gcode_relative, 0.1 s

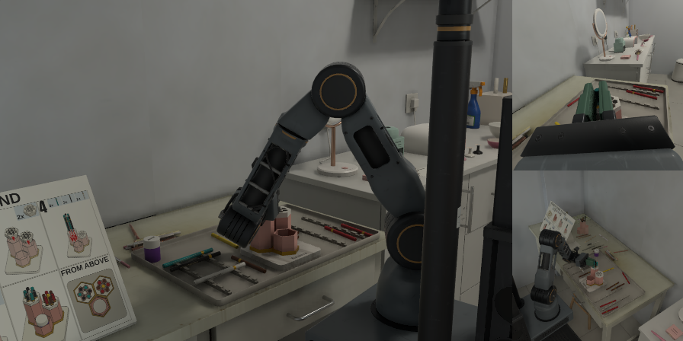R 428 9 171, 39 -91 12, -92 -39 0, 9. Base. Camera -386 956 537, 65 -72 -25, -75 -66 -2

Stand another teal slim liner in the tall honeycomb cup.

G91 G1 X0.0 Y0.1 Z-2.3 A0.0 B0.0 C0.0 S6.4
